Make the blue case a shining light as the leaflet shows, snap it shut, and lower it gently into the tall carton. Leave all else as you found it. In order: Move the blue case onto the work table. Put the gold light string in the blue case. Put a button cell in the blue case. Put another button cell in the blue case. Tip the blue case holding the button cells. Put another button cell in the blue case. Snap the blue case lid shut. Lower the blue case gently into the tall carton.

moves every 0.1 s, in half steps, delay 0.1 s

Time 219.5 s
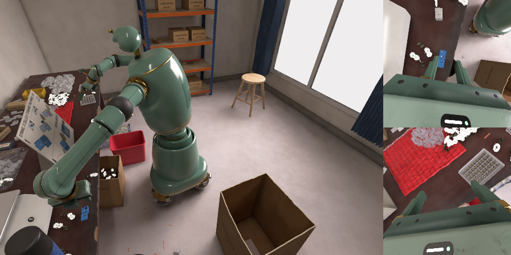C536 R320654558439579504507500600110e362618627 L398660360487592536593499536040e436589403

L487536501
L493534504
L499522504
L500508502
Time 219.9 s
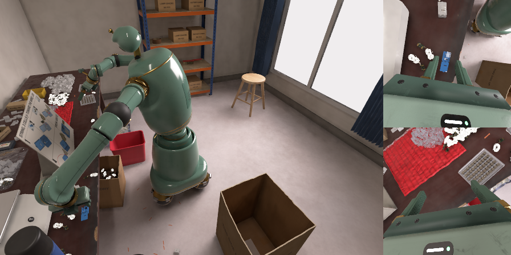C536 R320654558439579504507500600110e362618627 L396667360487592536593499536040e434594401

hold
hold
hold
L500518506500498502491
L497538514
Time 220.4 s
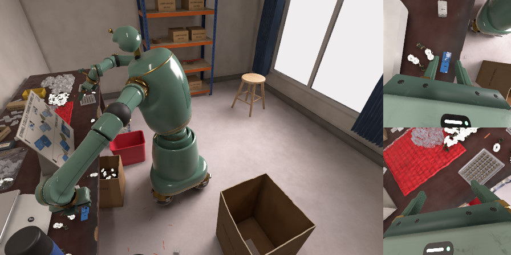C536 R319654558439579504507500600110e362618627 L396668360487593536593499536040e434594401

L497540514
L498530510498500500500
L498518508
L499510504
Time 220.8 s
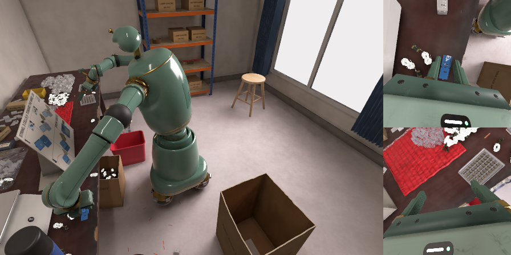C536 R319655558439579504507500600110e362618627 L395675362486593535593500536031e434596401

hold
hold
L502498500500500500484
hold
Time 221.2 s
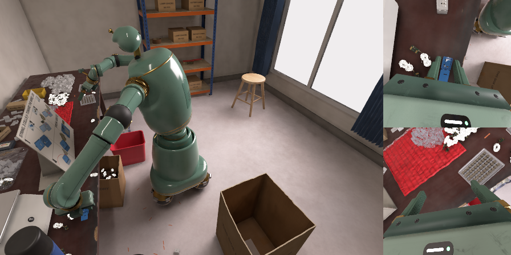C536 R319655558439579504507500600110e362618627 L395677363486593535593500536031e434596401

hold
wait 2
L500498500500500500493
L500494500
L500478502500500500504
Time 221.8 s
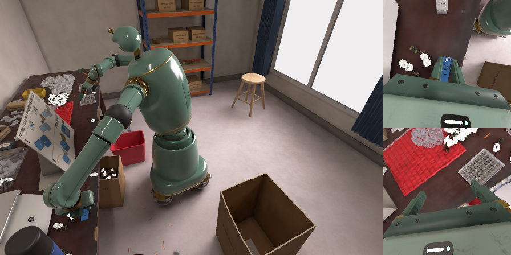C536 R320655558439579504507500600110e362618627 L395677363486593535593500537021e434596401

L501462502
L501442504
L498432510500502500500
L494442540500508500500
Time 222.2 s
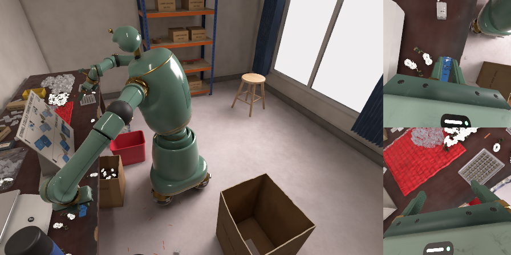C536 R320655558439579504507500600110e362618627 L395669363486593535593500537021e436591402

L490458572502512500500
L487470592502516500500
L485476601502518500500e537460524
L484480605502520500500
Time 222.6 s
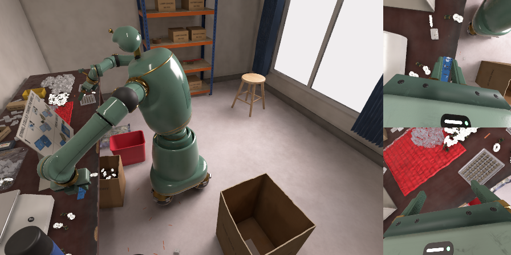C536 R320655558439579504507500600110e362618627 L392659377489593535596500529021e442580407

L483480607502520500500
L483480607502518500500
L484478605502518500500
L484478605502520500500
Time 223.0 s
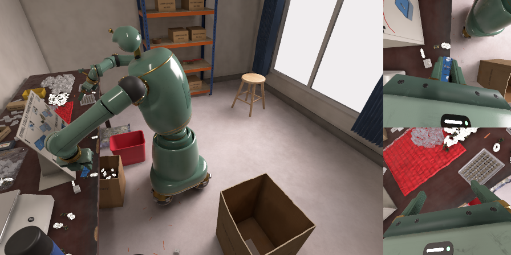C536 R319655558439579504507500600110e362618627 L389655399495593536599500515021e448573412

L484480605502520500500
L484480605502518500500
L486478606502518500500
L484480603504518501500
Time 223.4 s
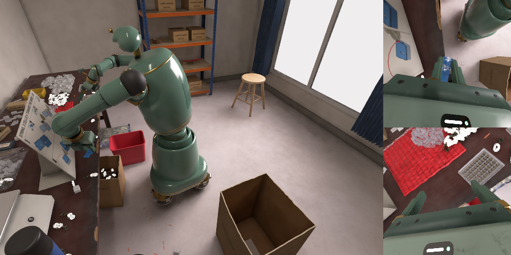C536 R319655558439579504507500600110e362618627 L385651422500593536600500500021e448569414

L484482597504516501500
L488486571501512502500
L493490544501508502500
L497496520
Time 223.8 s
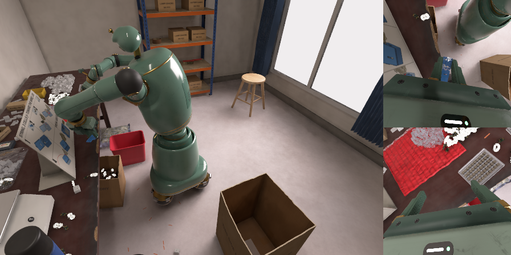C536 R319655558439579504507500600110e362618627 L382647442504593536599500488021e445568414

hold
hold
L502498500
B500499499
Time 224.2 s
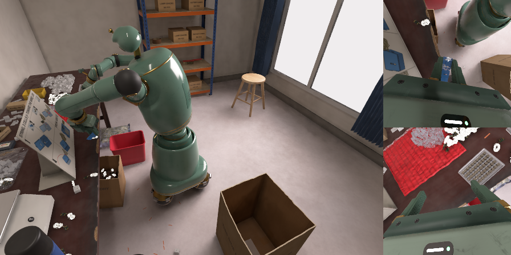C536 R320655558439579504507500600110e362618627 L381647444504593537599501487021e445569413

B501492493
B502478484
B503463473
B503452464
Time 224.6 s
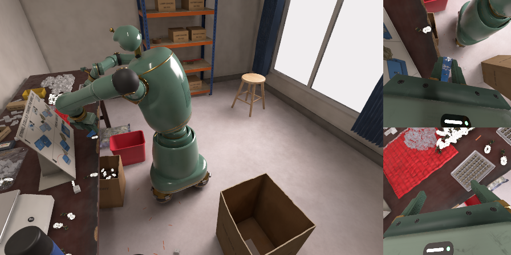C536 R320655569439579506510500599110e364618634 L378647453506592538599501484021e442569418

B503446460
B503445460
B503449463
B503458468
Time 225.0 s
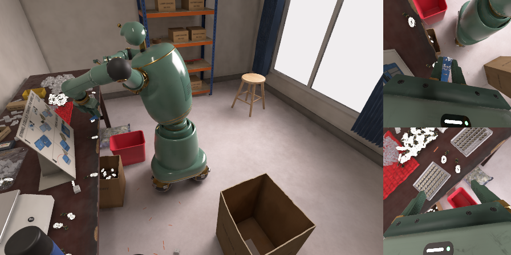C536 R325655610440579513522500598110e376618667 L369647488510593536596500472021e429569444

L500500498 B503471478
B501486490
hold
hold
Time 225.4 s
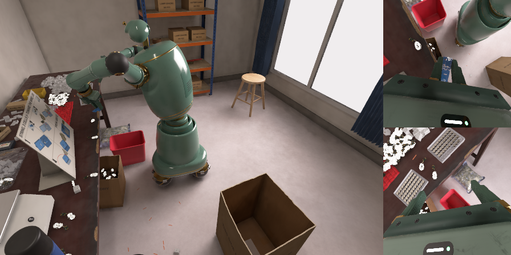C536 R329655628441579516527500596110e385618687 L366647504512593535594500467021e422569460

hold
hold
hold
hold
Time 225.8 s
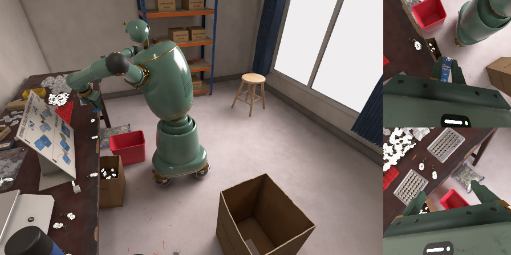C536 R329655628441579516527500596110e385618687 L366647504512593535594501467021e422569460

hold
L498502501
L495508503500498500500e493518488
L490514506500496500500e491536479
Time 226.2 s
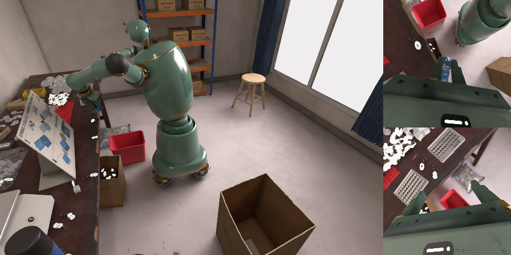C536 R329655628441579516527500596110e385618686 L366647504512593535594500467021e422569460

L485518511500496500500e484548475
L482524516500496500500e474560473
L478526521e469572469
L476526529e459582473
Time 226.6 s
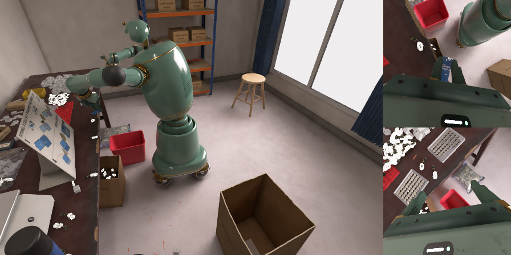C536 R329655628441579516527500596110e384618686 L362652506511593536595500470021e418579455

L474528539500504502500e448594478
L472528546500506500500e437596488
L471524550500508500500e430588499
L472522555500510502500e423574509
